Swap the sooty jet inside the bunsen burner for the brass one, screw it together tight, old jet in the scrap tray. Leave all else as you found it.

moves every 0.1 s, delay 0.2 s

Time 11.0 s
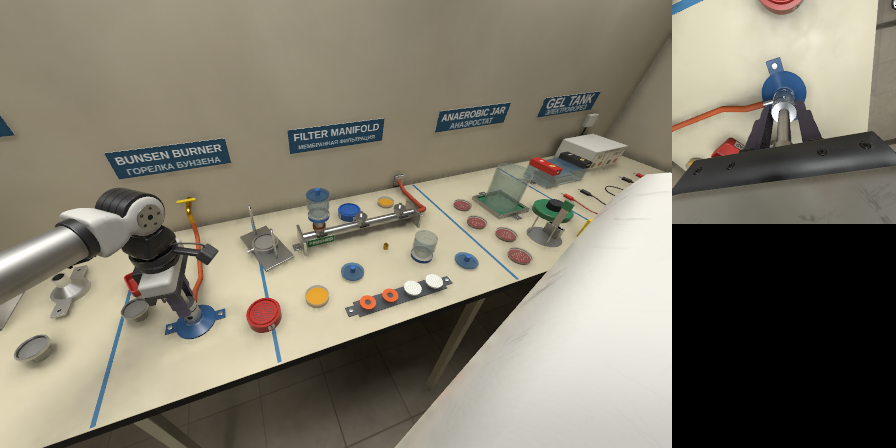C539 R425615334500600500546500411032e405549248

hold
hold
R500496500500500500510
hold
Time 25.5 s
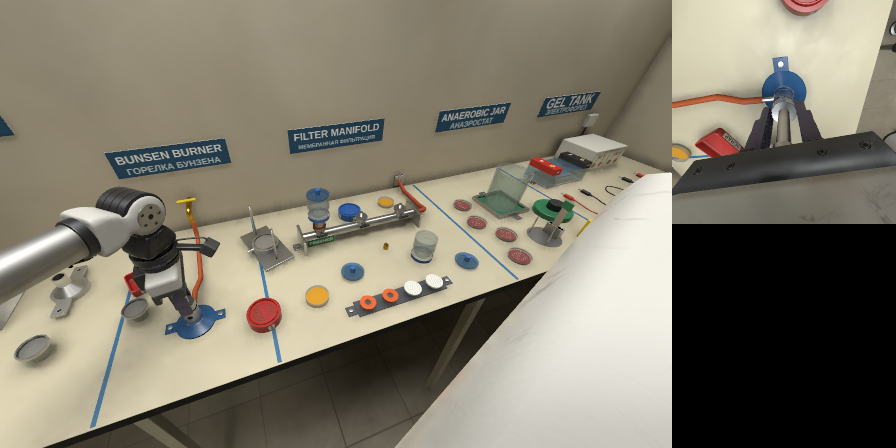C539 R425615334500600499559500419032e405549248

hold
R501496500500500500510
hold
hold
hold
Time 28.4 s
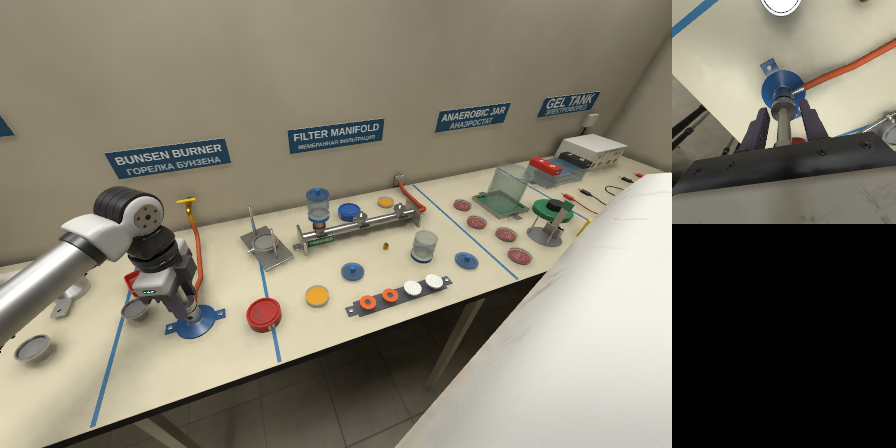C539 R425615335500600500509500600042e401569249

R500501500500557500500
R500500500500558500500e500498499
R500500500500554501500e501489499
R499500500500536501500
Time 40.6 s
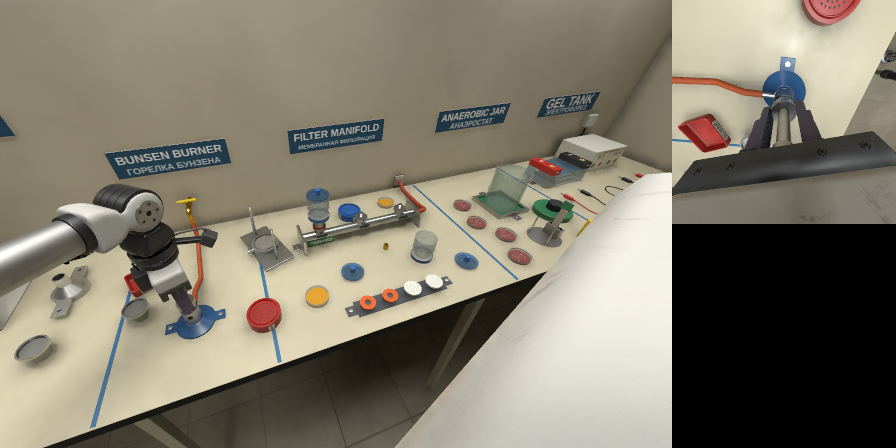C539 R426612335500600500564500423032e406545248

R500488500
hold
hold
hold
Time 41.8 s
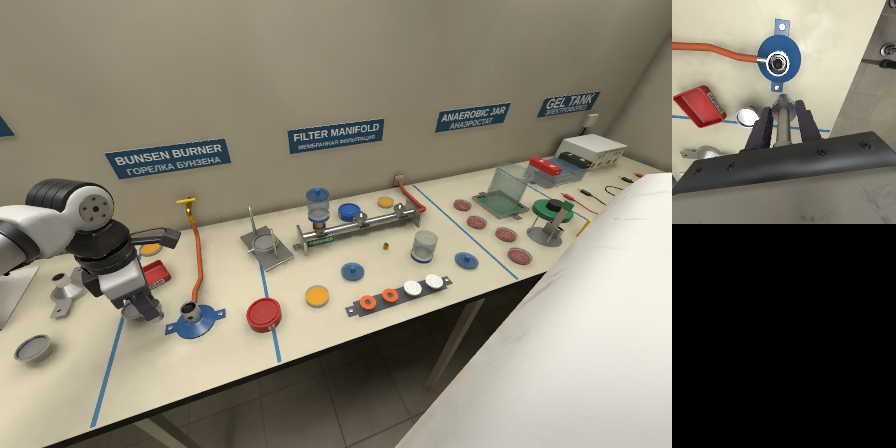C539 R411609324500600500564500423032e405550234

R482528486
R491528493e497517494
R497522498
R500516500
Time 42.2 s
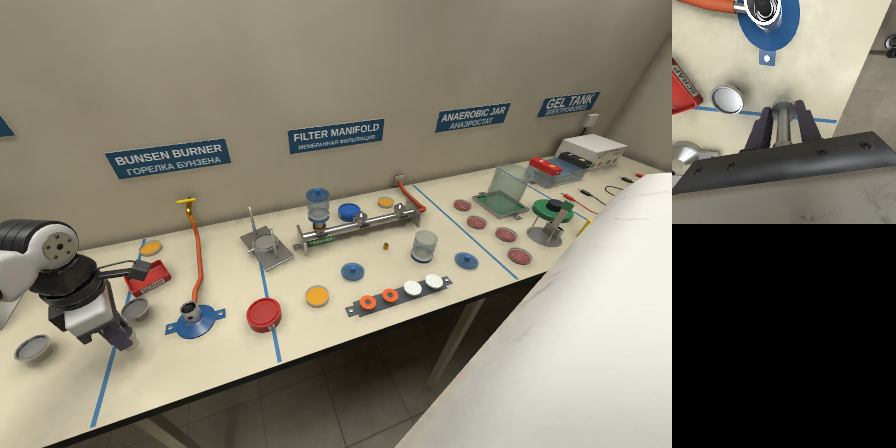C539 R403619318500600500564500423032e405556228

hold
R501502500
hold
hold
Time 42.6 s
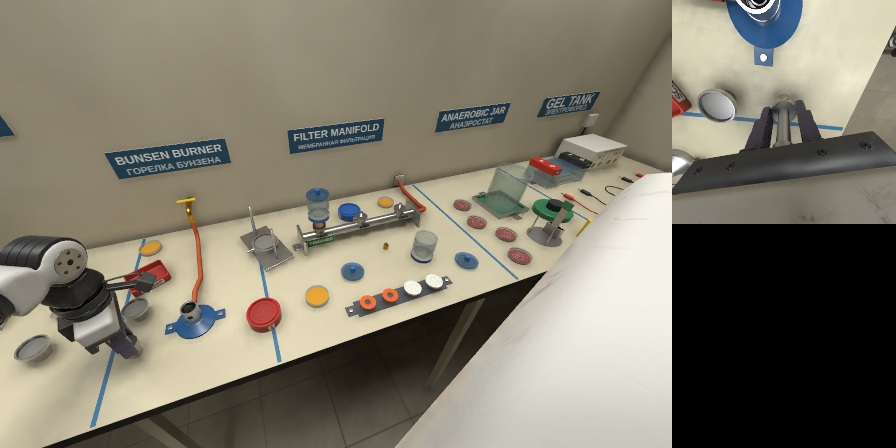C539 R403623317500600500564500423032e404558228

R500501500500500500516
hold
hold
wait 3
R500494500
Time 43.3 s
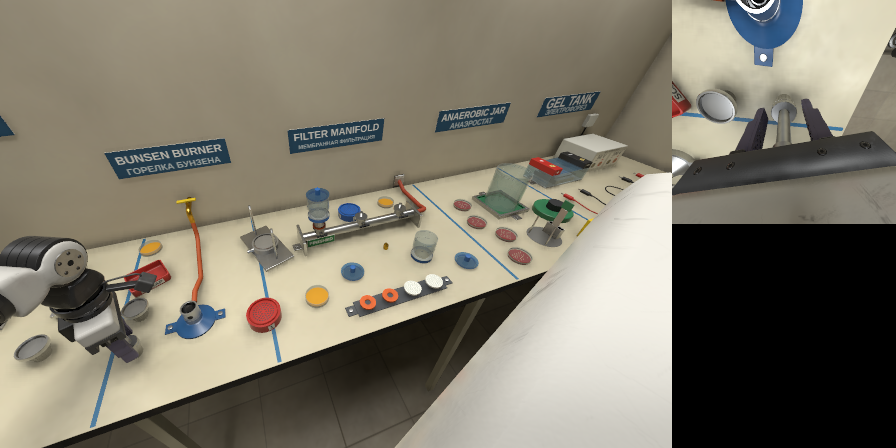C539 R403623317500600500564500423048e404558228

R500484500
R500469500
R500455500
R500450500
R500455500
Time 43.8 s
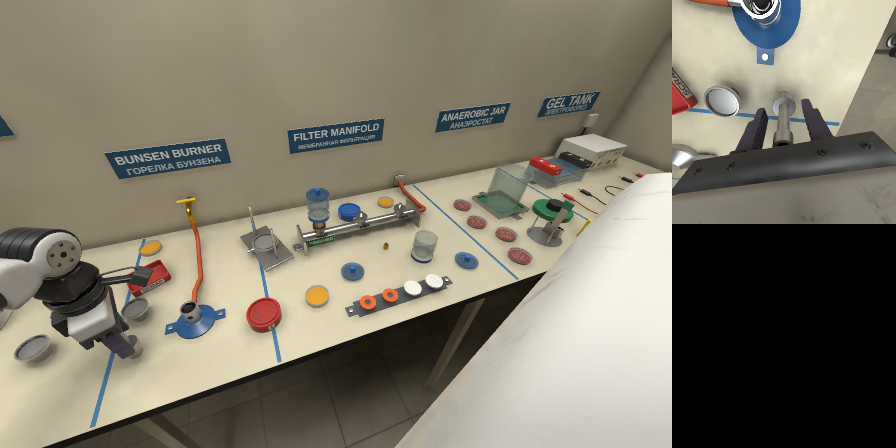C539 R403615317500600500564500423048e406553228

R505468504
R512483509
R524497518
R535508526e495500527
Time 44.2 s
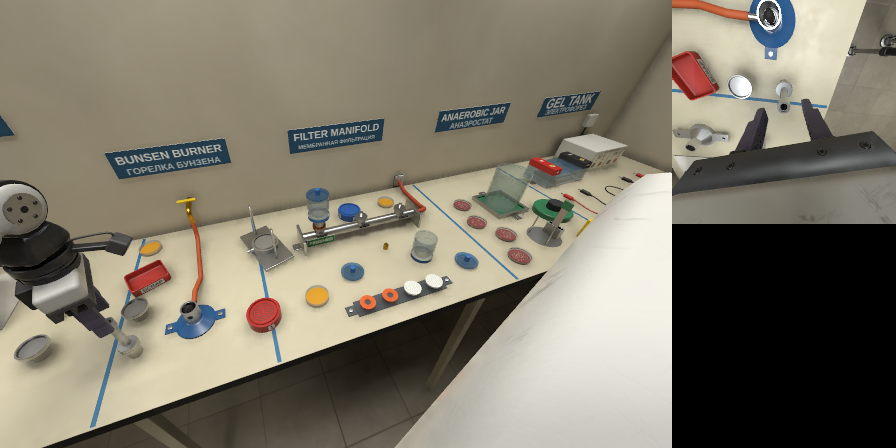C539 R404599318500600500564500423048e408546230

R541517531
R541525532
R534528525
R522526516
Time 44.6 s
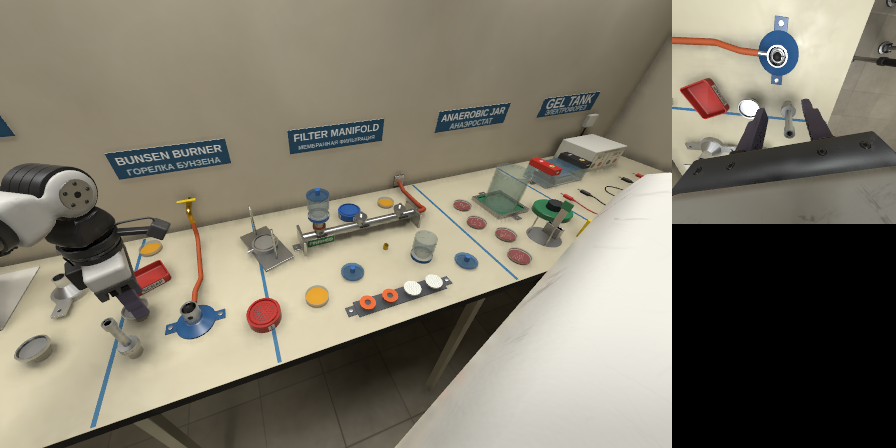C539 R417603329500600500564500423048e406546242

R510519507
R503510502
hold
hold
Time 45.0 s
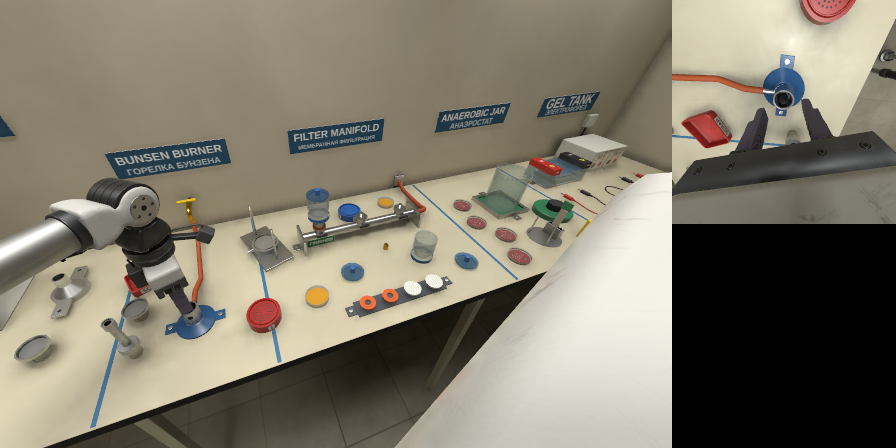C539 R425613335500600500564500423048e405549248

hold
R500505500
R500511500
R500517500
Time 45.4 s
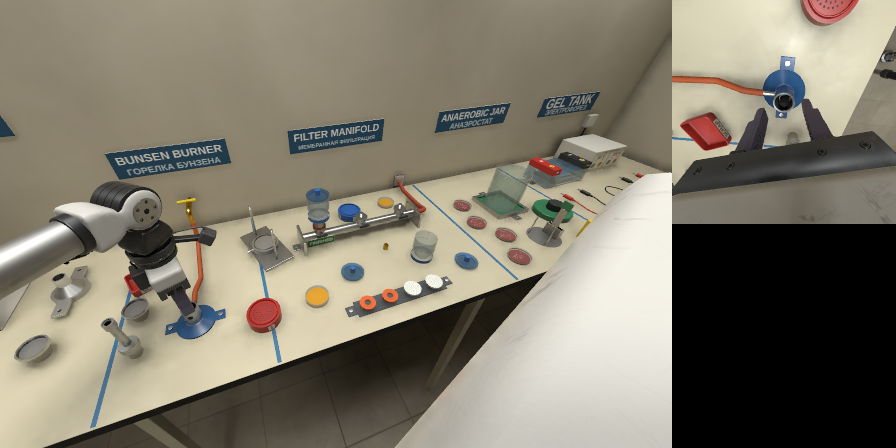C539 R425613335500600500564500423048e405549248

R500518500
R500515500
R501509500
R500504500
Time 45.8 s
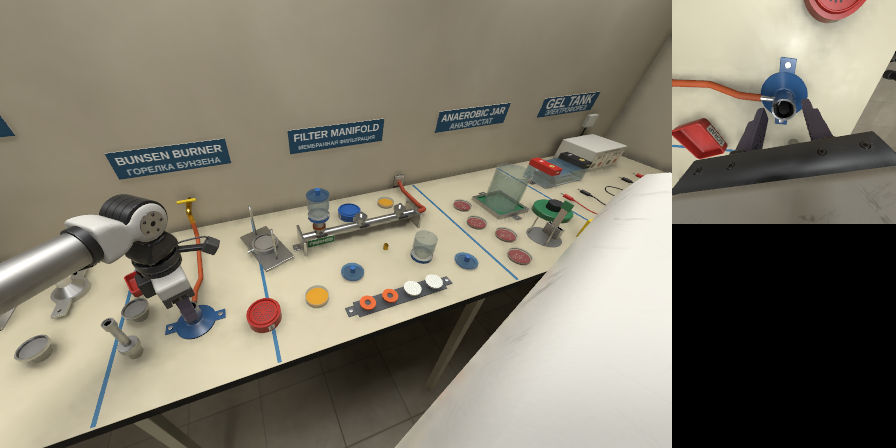C539 R425620334500600500564500423048e404552248

R500502500
hold
R500500500500500500474
hold
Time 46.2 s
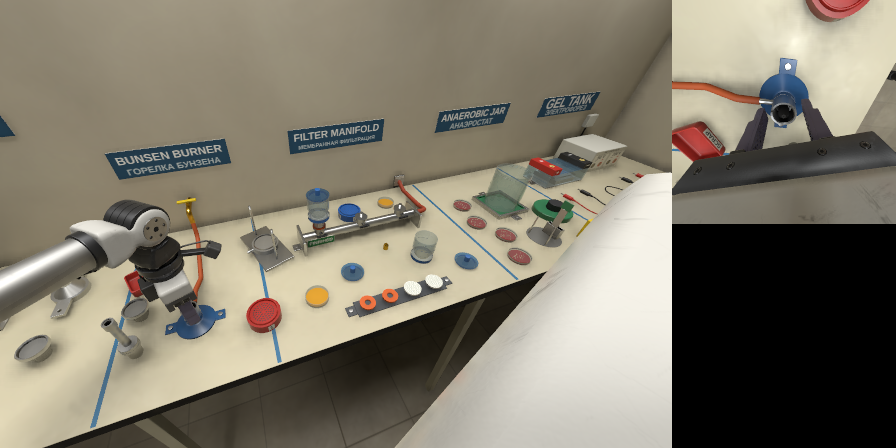C539 R425621334500600500564500423048e404552248

hold
hold
hold
hold
R500498500
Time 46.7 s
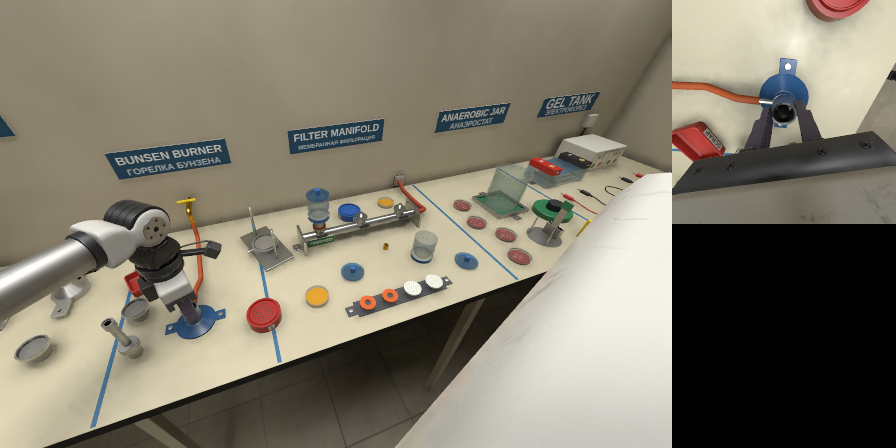C539 R425621334500600500564500423032e404552248

R500491500
R500482500
R500476500
R500476500
R500484500
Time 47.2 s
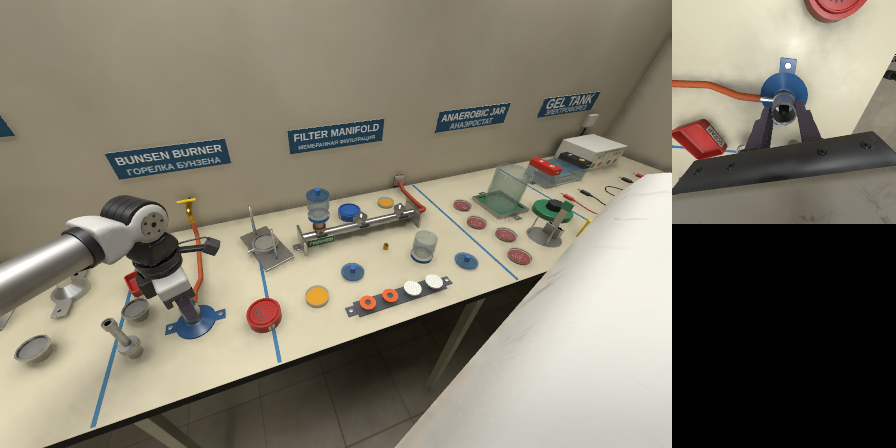C539 R425616334500600500564500423031e404549248

hold
hold
hold
R501495503e500501503
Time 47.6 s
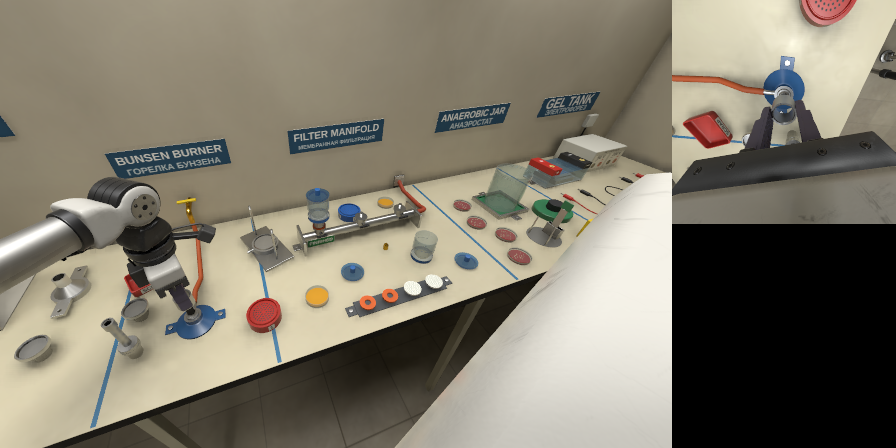C539 R425611334500600500564500423031e405547247

R503490506e500500506
R508493515
R513501524
R518512534
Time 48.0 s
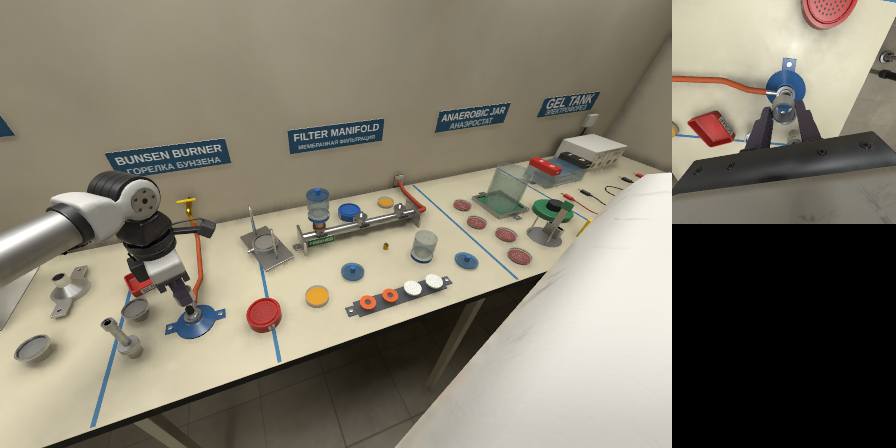C539 R427609338500600500564500423031e405547250

R520520539
R519526538
R516528533
R511528521
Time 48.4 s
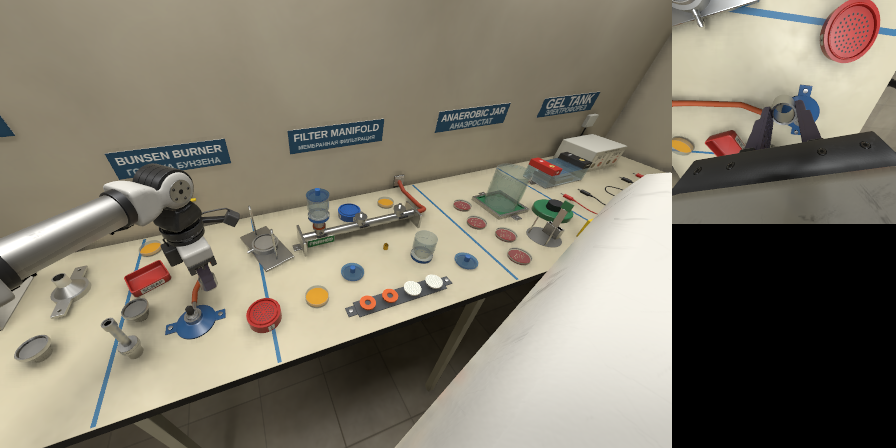C539 R434615351500600499564499423031e406550267

R506526510
R502520502
R500515500
hold
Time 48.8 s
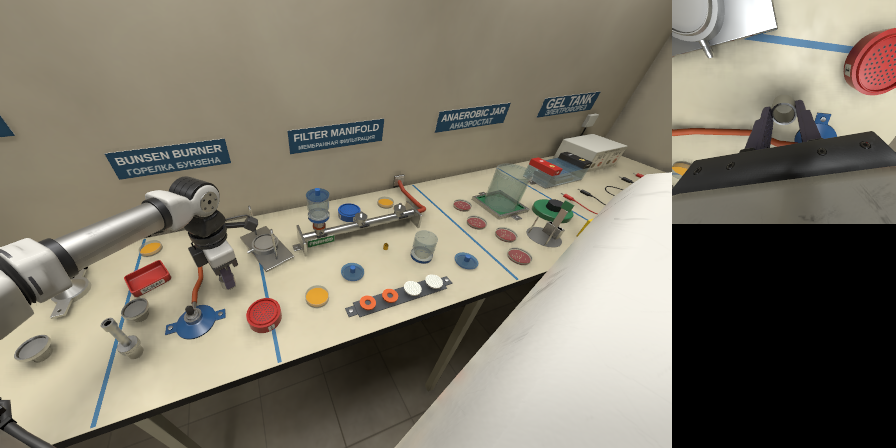C539 R437626357500600500564500423031e407555274

R500503500
hold
hold
R500501500500500500514
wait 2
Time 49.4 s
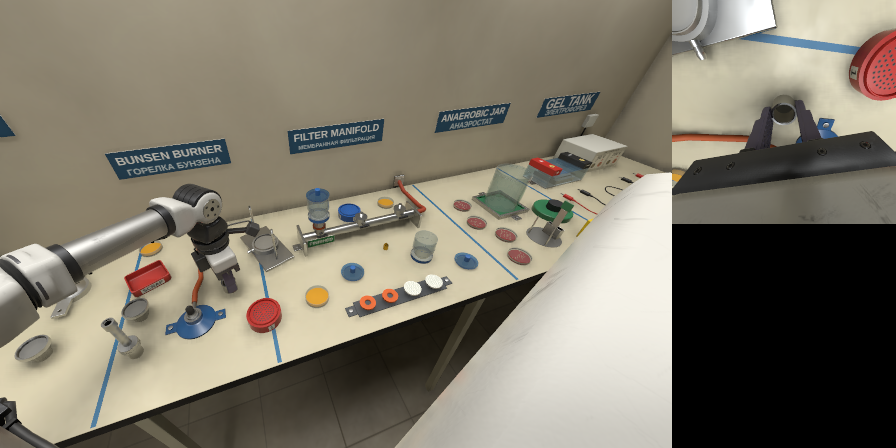C539 R436627357500600500564500423031e407556274

hold
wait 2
R500495500
R500485500
R498477498
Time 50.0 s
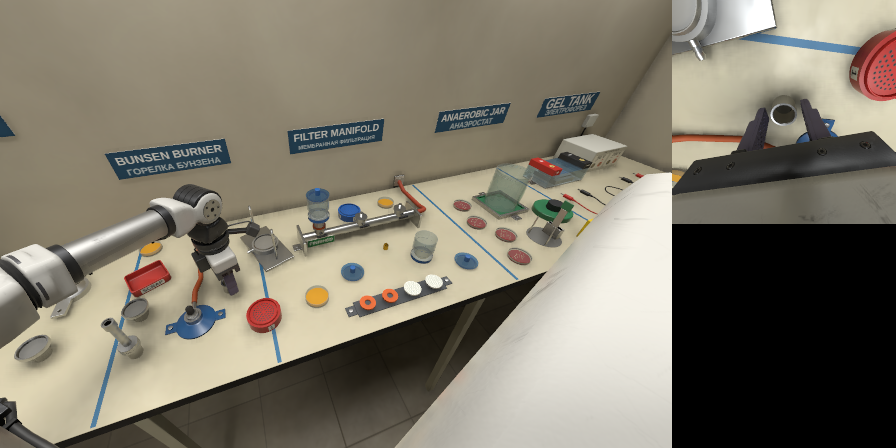C539 R437628357500600500564500423045e407556274

R497474495
R492475485500500500484
R485477471e495490466
R479481459e493493454
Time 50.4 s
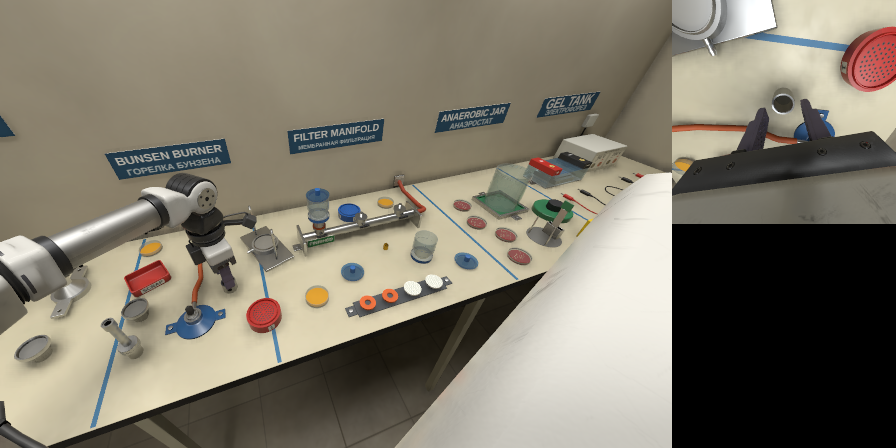C539 R436619356500600500564500423045e407551270

R477485455
R480492461
R486501473
R493506486
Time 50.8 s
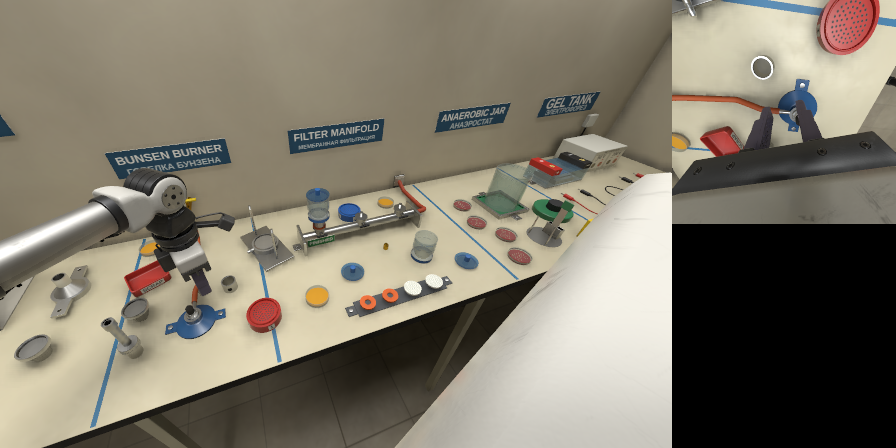C539 R428612340500600500564500423029e405548252

R497505495
hold
hold
hold
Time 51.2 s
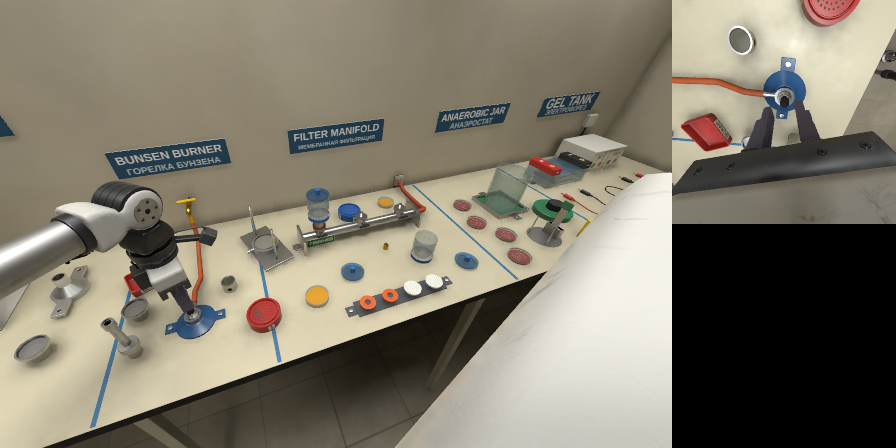C539 R425613335500600500564500423029e405549248

R500510499
R500519499
R500521499
R500516500
R500508500
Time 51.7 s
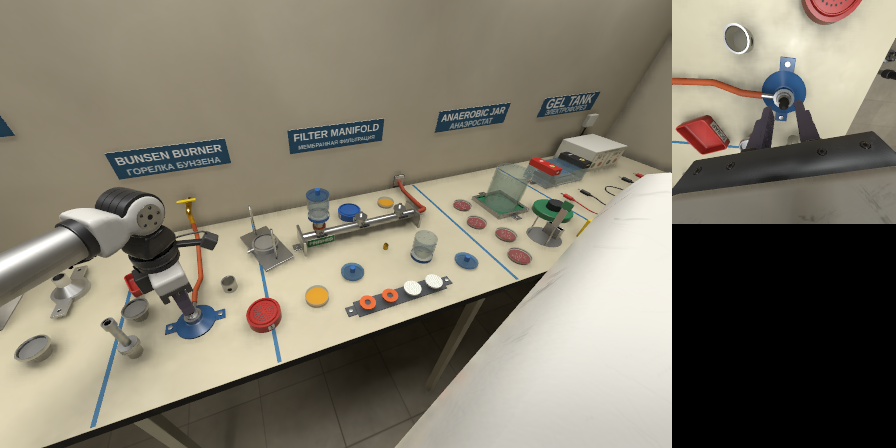C539 R425618334500600500564500423029e404551248

hold
hold
R500500500500500500470
hold
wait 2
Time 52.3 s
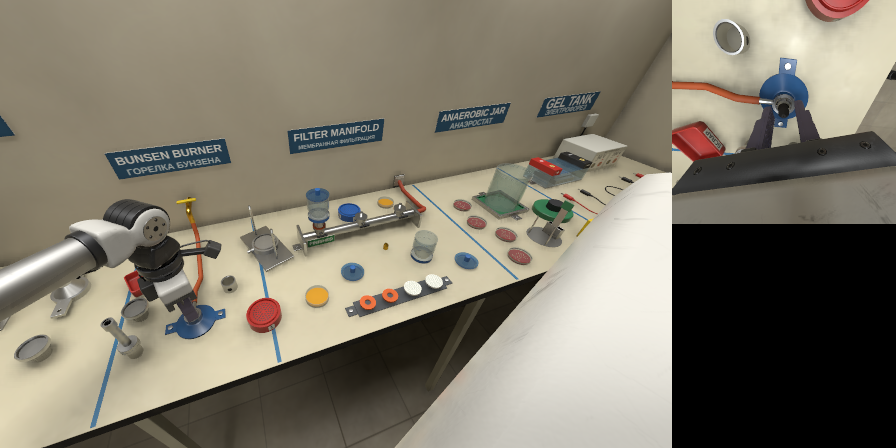C539 R425621334500600500564500423029e404552248

hold
hold
R500497500
R500491500
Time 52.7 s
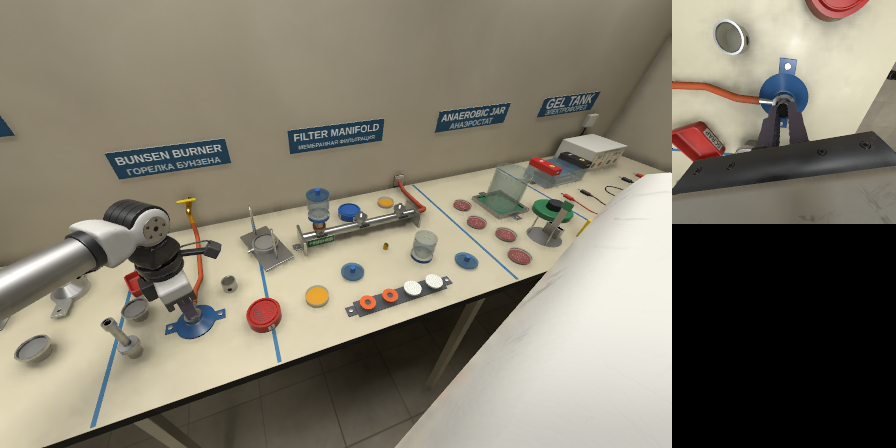C539 R425621334500600500564500423012e404552248

R500485500
R500483500
R500486500
hold
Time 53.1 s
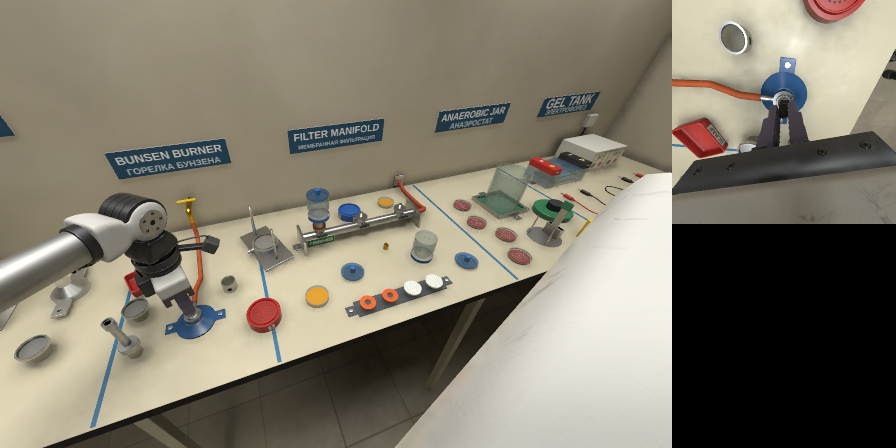C539 R425616334500600500564500423012e404549248

hold
hold
R496493503
R490487508
R477486517
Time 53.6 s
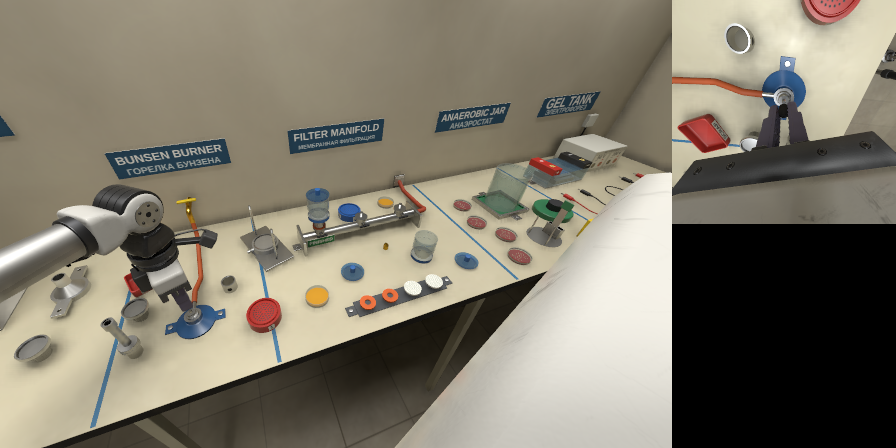C539 R425614334500600500564500423012e405548248

R465491525
R456497530e498510524
R454501532e499512528
R453505533e500514531
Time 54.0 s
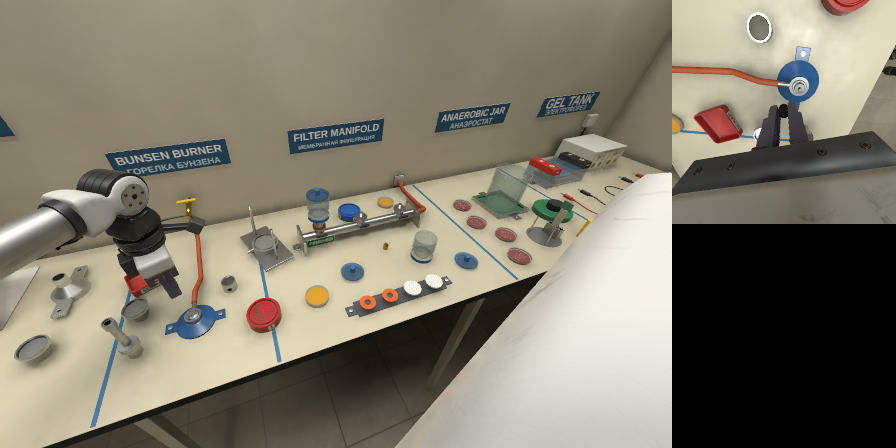C539 R415609342501600500564499423012e405549254

R453507533
R454511532
R458515529
R469519521
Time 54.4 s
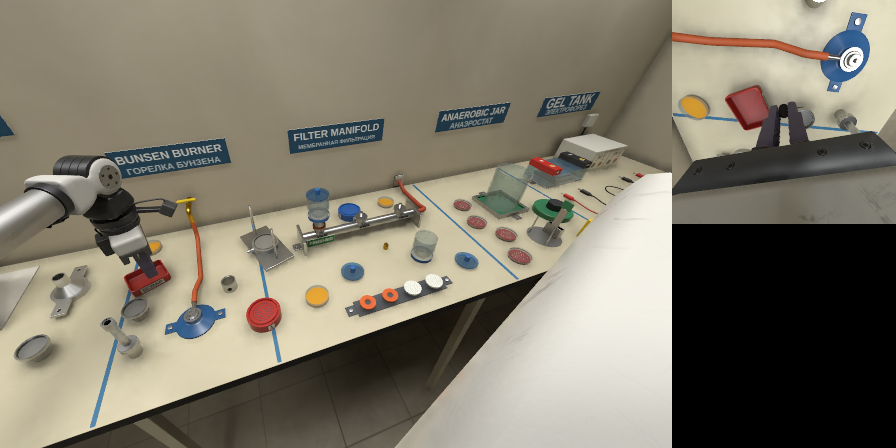C539 R396611355501600500564499423012e405555268

R482519513
R492513506
hold
hold
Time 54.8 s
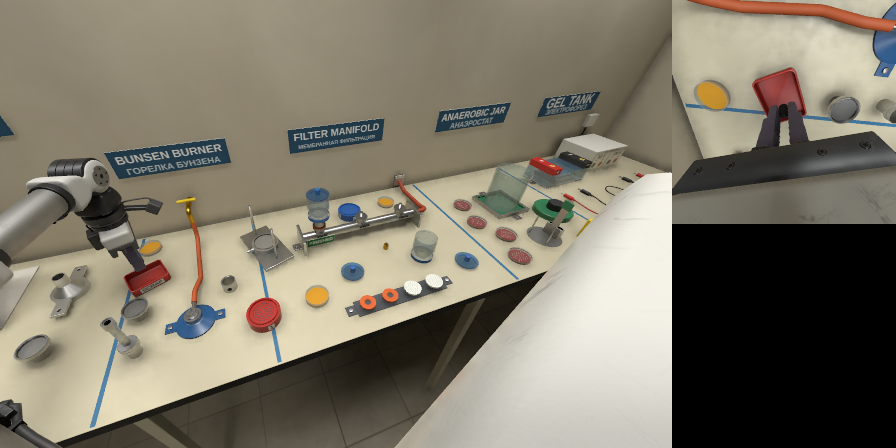C539 R385618362501600500564500423012e406560275

hold
hold
R499507499
R499514498
R499521498
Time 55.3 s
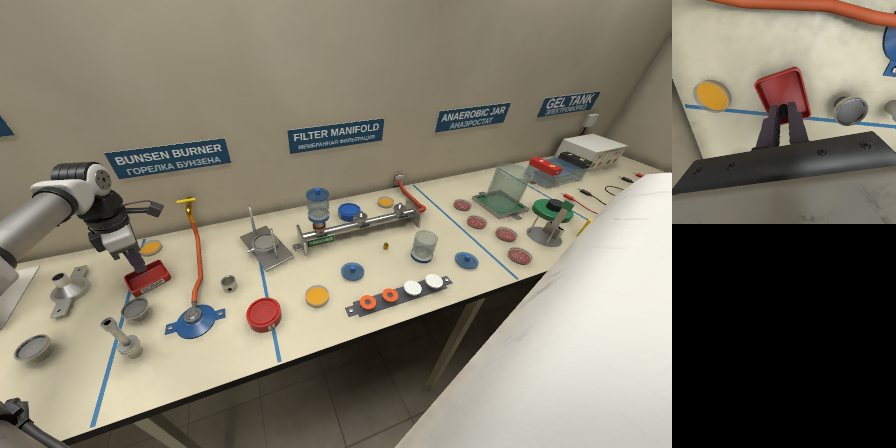C539 R385619362500600500564500423012e406560275

R500523499
R500519500
R500512500
R500505500
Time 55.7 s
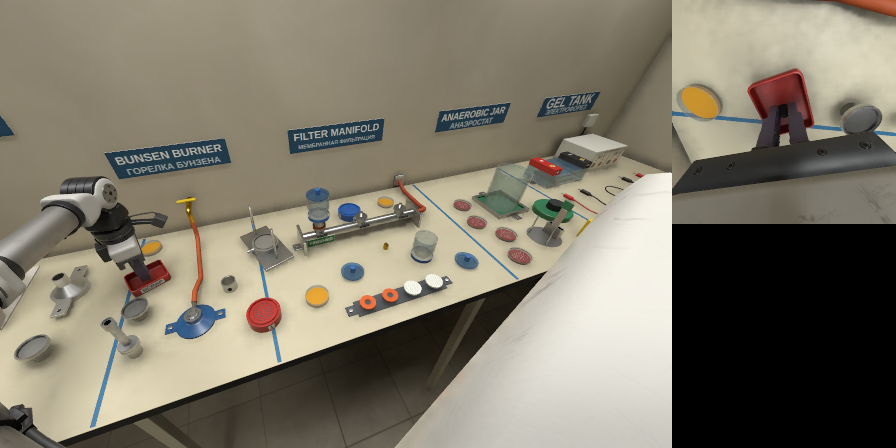C539 R385627362500600500564500423012e405564275

hold
hold
R500501500500500500512
hold
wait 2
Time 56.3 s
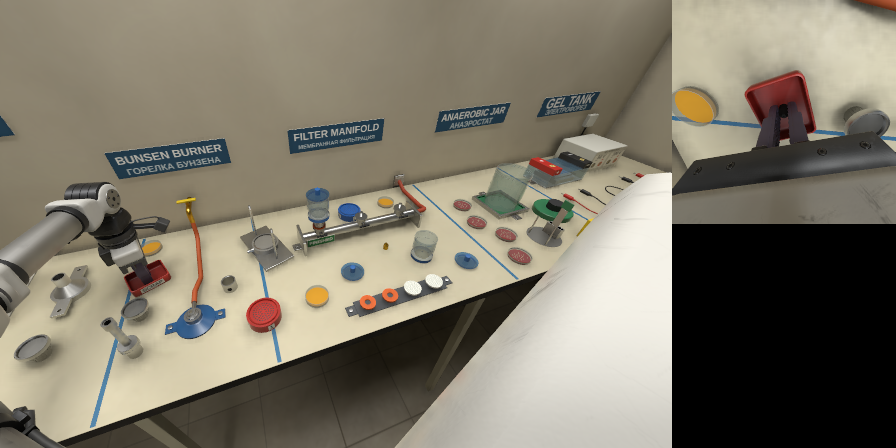C539 R385628362500600500564500423018e405564275

hold
hold
R500494500
R500484500
R502472500500504500500
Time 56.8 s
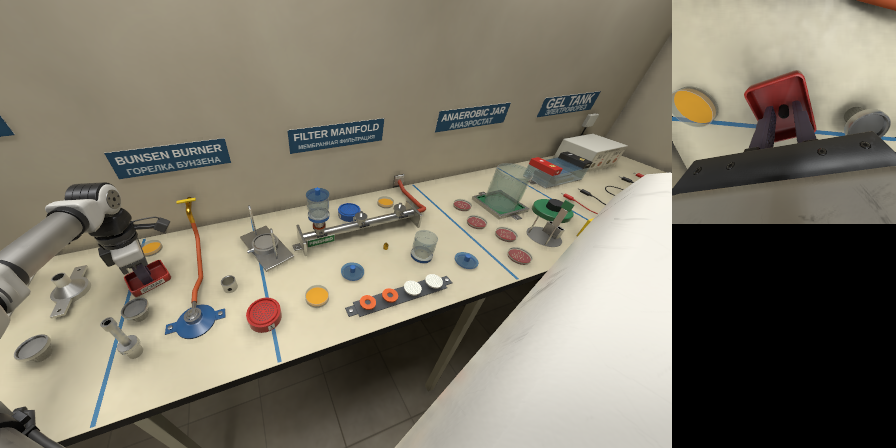C539 R385628362500600500564500423024e405564275

R507465499500510500500
R519464498500515500500
R536468495499517500500
R550473495500518500500
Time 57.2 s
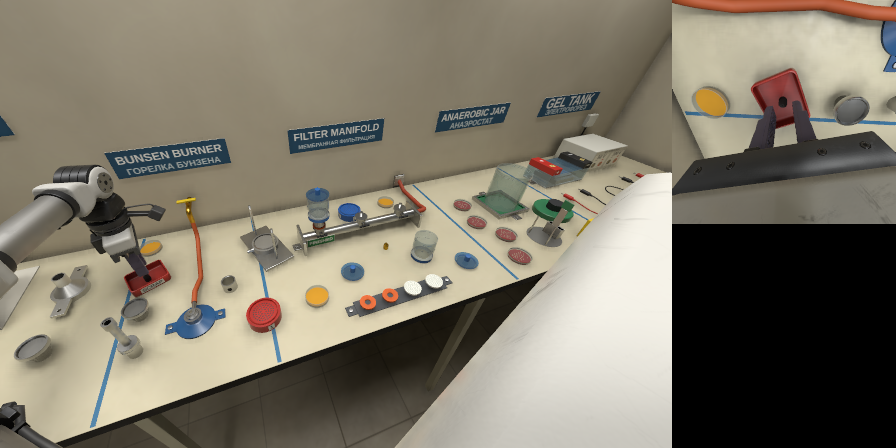C539 R388616361500600500555500416024e406558273

R557479496500518500500
R559485497500518500500
R561489499499518499500
R561492501500518499500
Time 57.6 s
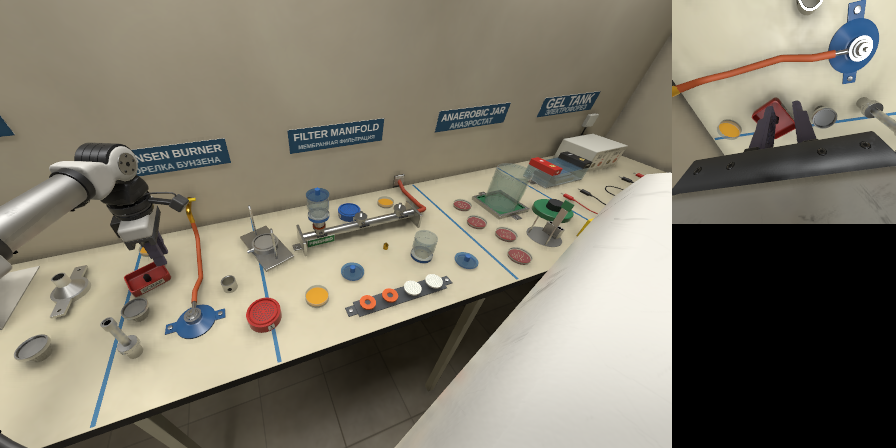C539 R409607360499600500533501405024e407551270

R561493502500518499500e505497513
R561494503500517500500e506498517
R562495505500517500500
R562496507500518500509
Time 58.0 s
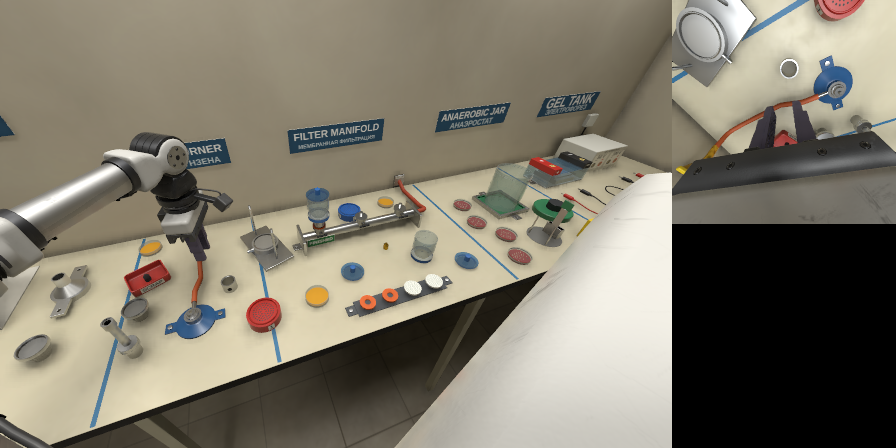C539 R433604361500600500508500400024e409549275

R562497508500518499500
R561498509500518499500
R560499511500518499500
R560499512500518500500
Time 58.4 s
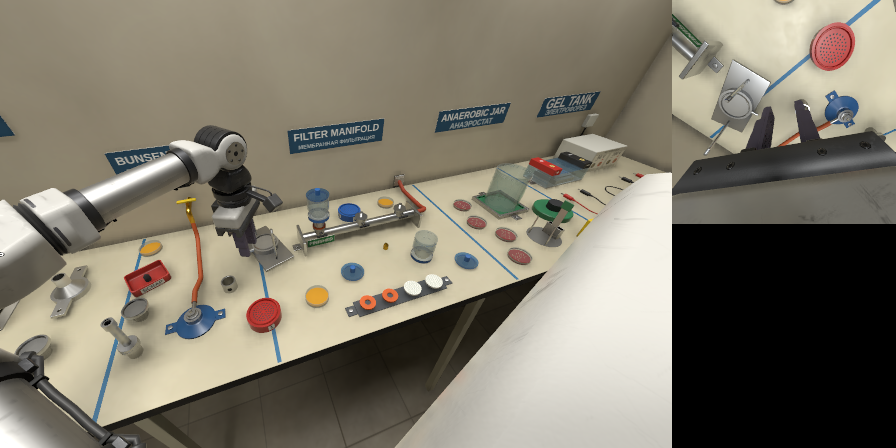C539 R458603364500600500484500401033e414548286

R560499514500517500500
R560500515500517500500
R560501516500517500500e532504540
R559502518500518500500e535507540
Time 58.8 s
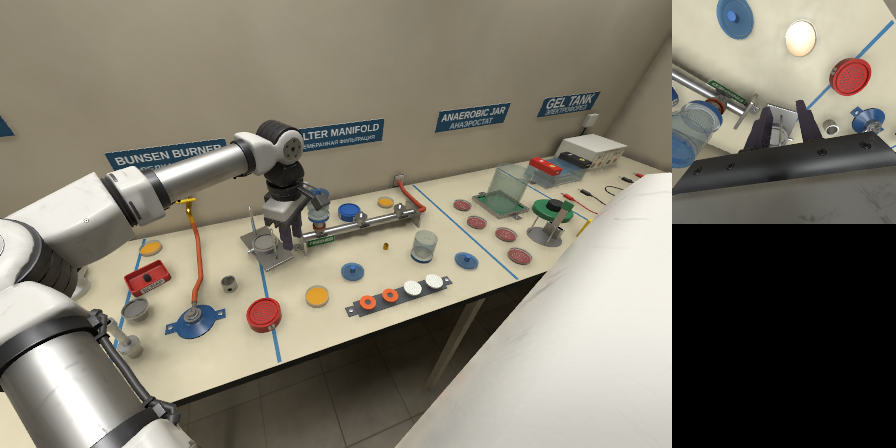C539 R481602370500600500460500408033e424547301

R558503519500518499500
R557505520500518500500
R557507521500517500500
R556509523500517500500
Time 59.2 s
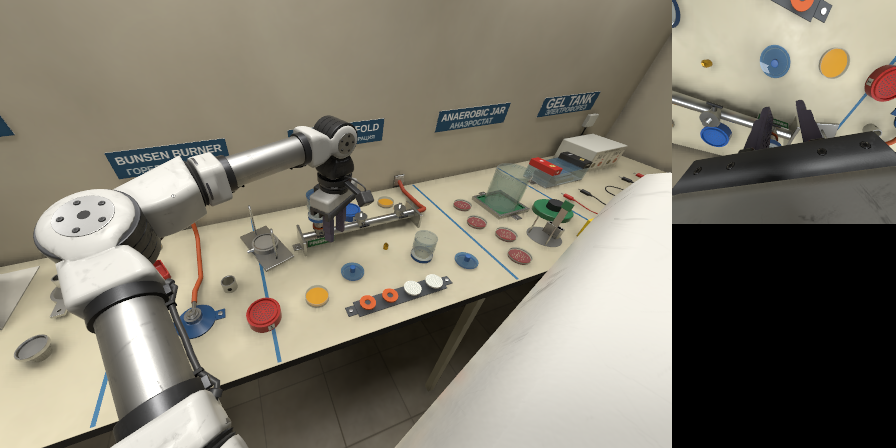C539 R504603377500600500439500421033e439550317

R555512525501518500500
R550517525501518500500
R545524523501518500500
R532528518500517500500
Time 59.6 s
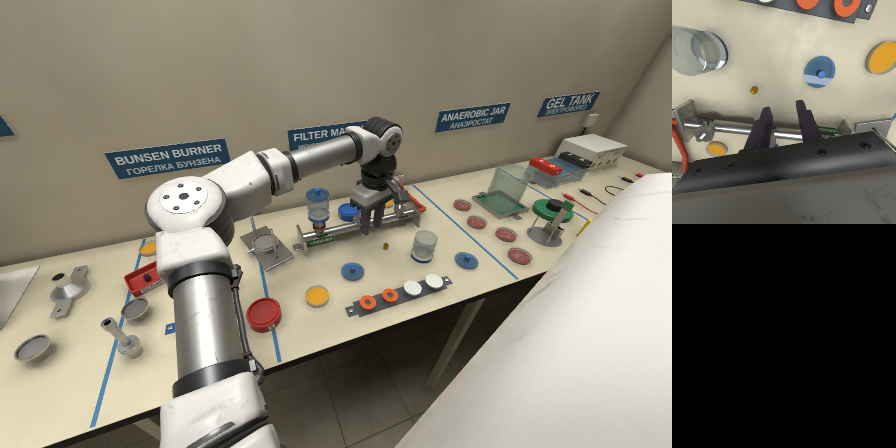C539 R526608387499600500421499438033e459554329

R518528510500518499500
R505521505501514499500
R500511501
hold
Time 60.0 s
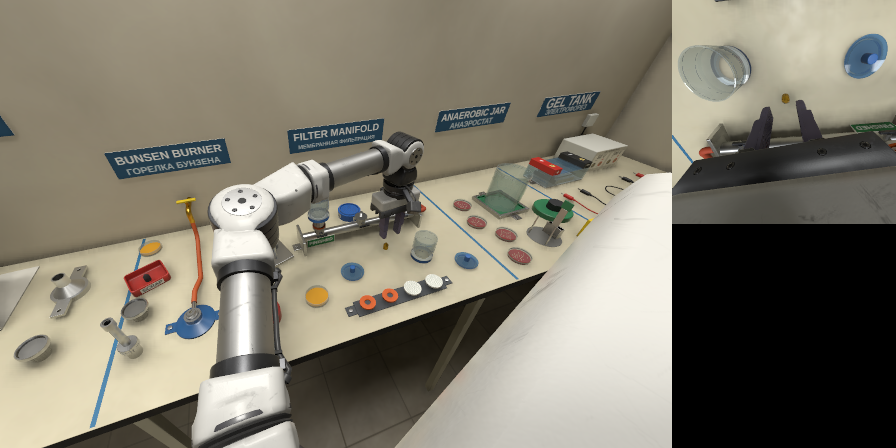C539 R535618392500600499409500458033e468561334

R500500500500500500500
hold
hold
R498507501
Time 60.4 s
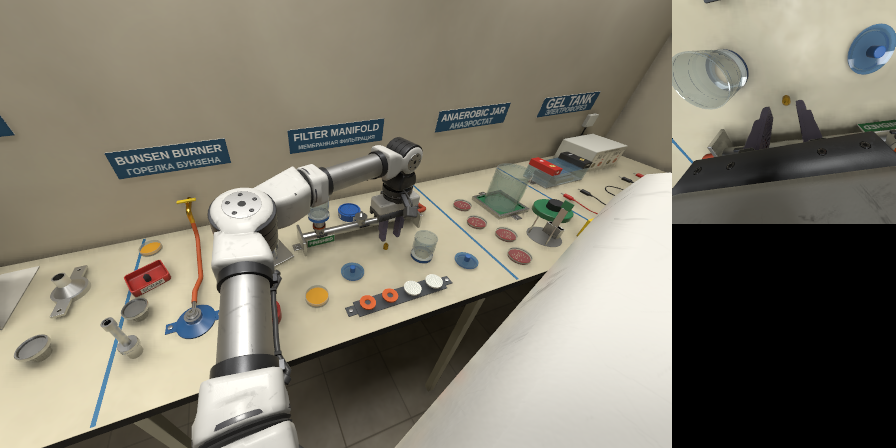C539 R535619392500600500409500459033e467561334

R496514502
R496522502
R498523501
R499519500
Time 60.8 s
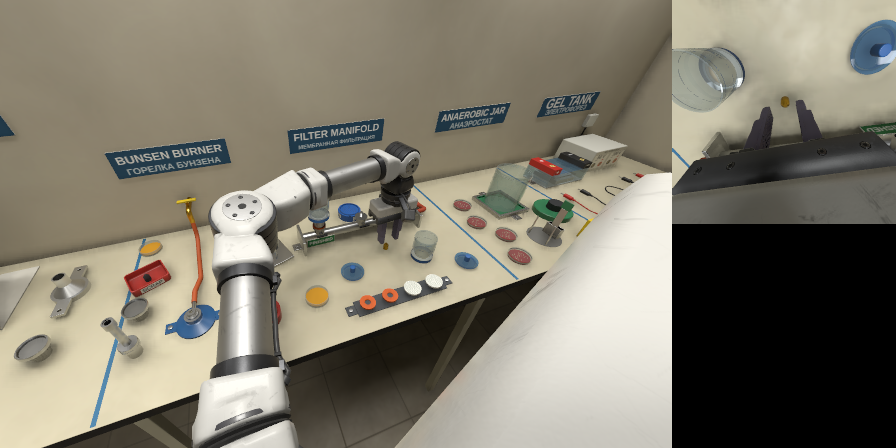C539 R534624393500600500409500459033e467563334

R500512500
R500505500
hold
hold
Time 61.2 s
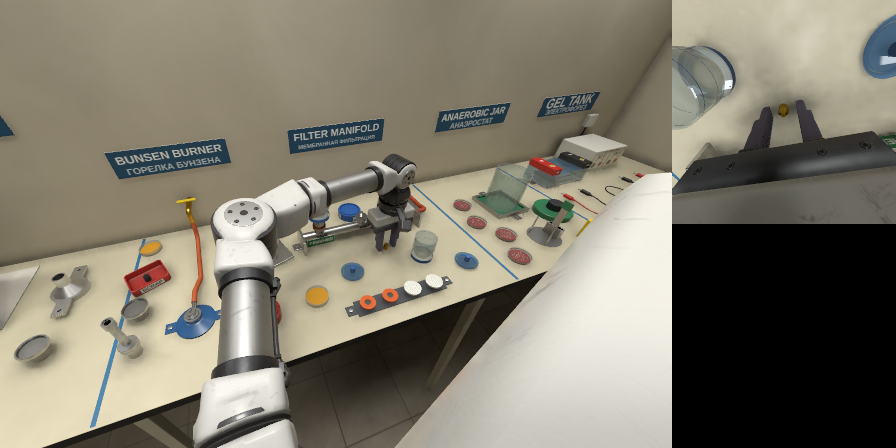C539 R534629393500600500409500459033e466566334

R500500500500500500466
hold
hold
hold
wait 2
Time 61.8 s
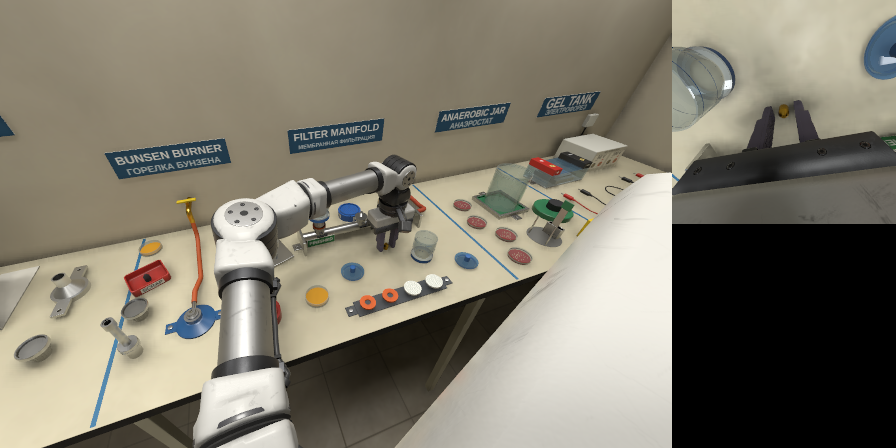C539 R534629393500600500409500459014e466566334

R500497500
R500491500
R500485500
R500483500
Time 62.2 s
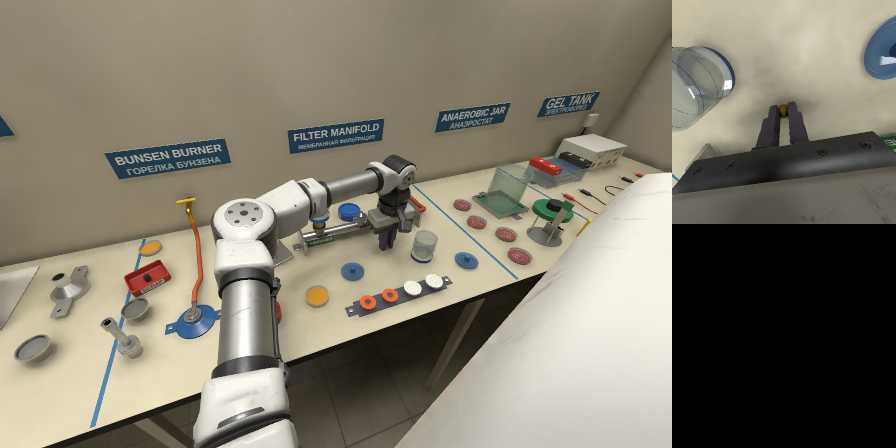C539 R534629393500600500409500459013e466565334

R500486500
hold
hold
hold
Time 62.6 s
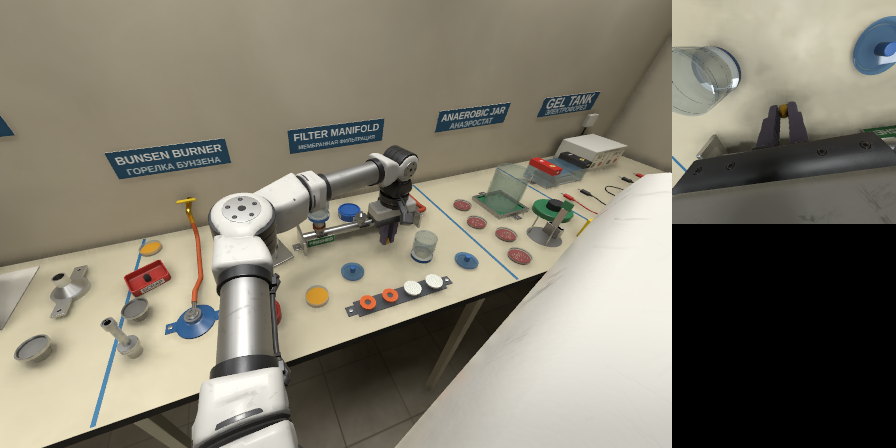C539 R534623393500600500409500459013e466563334

R497490499500492500500
R493480496500484500500
R480470490500480500500
R468470483500480500500
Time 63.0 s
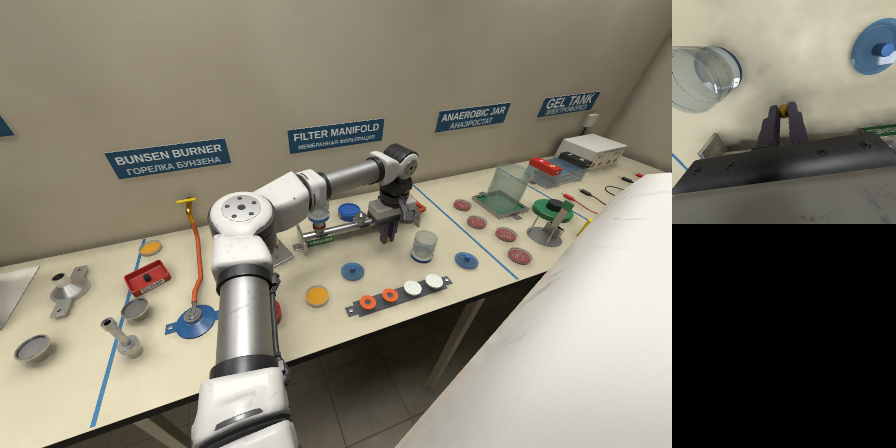C539 R533621392500600500412500453013e465561333

R456472479500480500500
R452478475499480500500e454486475
R450483474499479500500
R449487474499479500500
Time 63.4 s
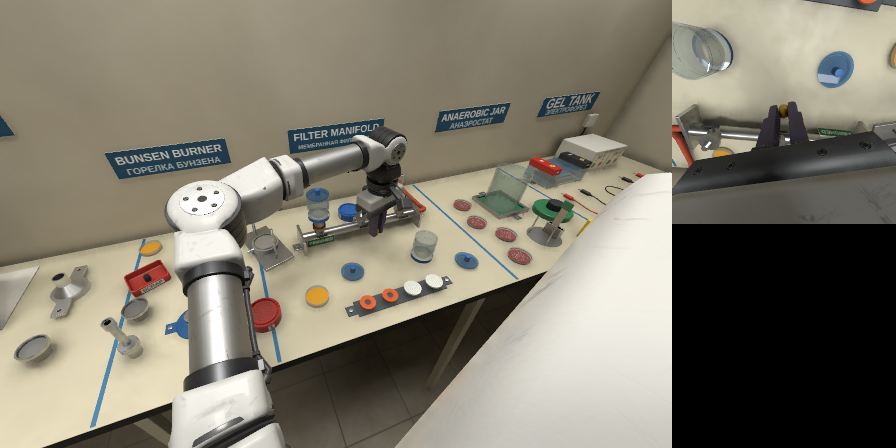C539 R520610385500600501428500431013e450553325

R448489474499480500500
R447490473499480500500
R447492473500480500500
R447493473500480500500
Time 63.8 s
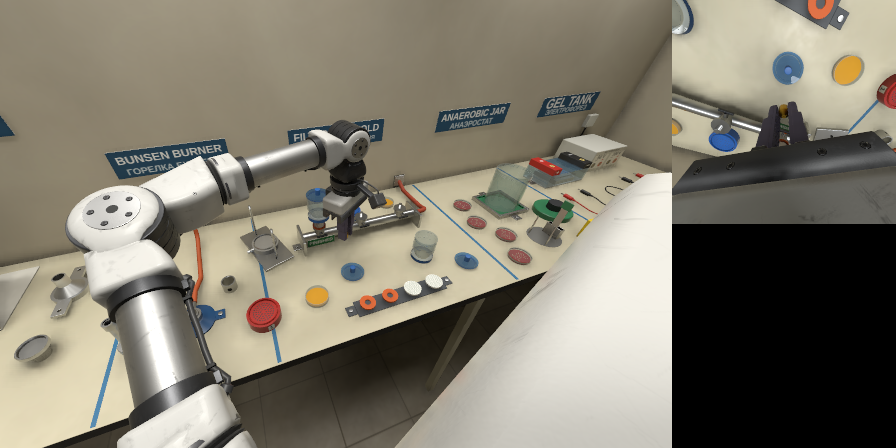C539 R500604375500600500450500413013e433549311

R448494473499480500500
R448495473499479500500e469497455
R447496473500479500500
R447497473500480500500
